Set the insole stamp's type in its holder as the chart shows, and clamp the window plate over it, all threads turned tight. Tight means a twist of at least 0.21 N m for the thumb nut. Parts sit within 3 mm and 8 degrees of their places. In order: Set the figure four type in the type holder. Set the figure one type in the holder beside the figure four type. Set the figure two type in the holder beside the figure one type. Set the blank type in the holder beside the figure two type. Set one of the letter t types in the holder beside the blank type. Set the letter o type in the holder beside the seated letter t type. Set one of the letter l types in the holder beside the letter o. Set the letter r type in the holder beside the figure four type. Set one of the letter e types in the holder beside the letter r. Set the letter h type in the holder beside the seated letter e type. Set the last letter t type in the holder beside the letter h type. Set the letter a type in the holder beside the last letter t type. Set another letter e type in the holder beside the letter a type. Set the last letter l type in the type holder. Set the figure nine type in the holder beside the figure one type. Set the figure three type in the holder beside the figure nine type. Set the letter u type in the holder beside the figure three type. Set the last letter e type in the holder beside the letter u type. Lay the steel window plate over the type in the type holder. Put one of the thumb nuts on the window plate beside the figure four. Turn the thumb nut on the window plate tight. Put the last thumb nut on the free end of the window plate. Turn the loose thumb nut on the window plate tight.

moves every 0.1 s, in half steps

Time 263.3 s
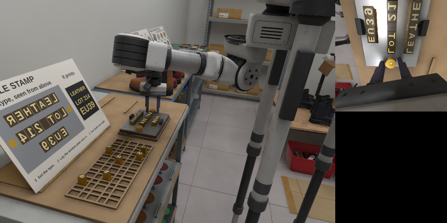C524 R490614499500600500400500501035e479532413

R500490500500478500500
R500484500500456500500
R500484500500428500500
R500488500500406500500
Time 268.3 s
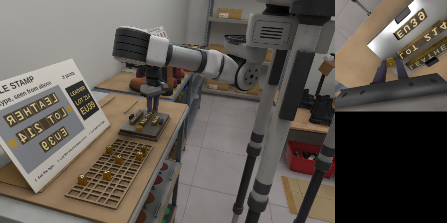C524 R490614499500600500433500426025e479528414

hold
R500500500500506500500
R500500500500516500500
hold
R500500500500508500500
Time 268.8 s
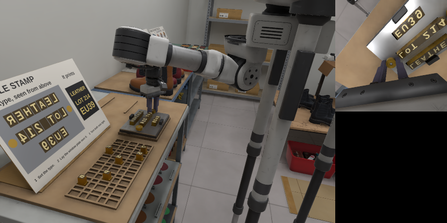C524 R490614499500600500429500429025e479528414

hold
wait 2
R500500500500502500510
R500500500500502500506
hold
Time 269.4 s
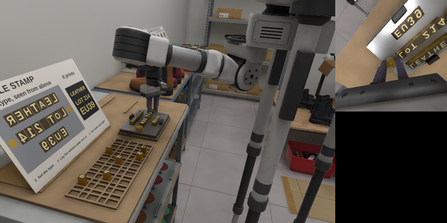C524 R490614499500600500429500430025e479528414

hold
hold
hold
R500494500
R500482500
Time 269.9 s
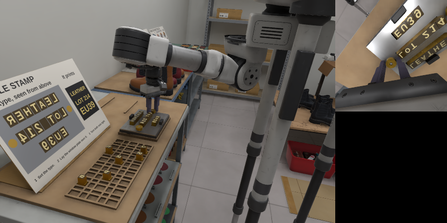C524 R490614499500600500428500431031e479528413

R500460500
R500438500
R500436500500500500539
R500454500
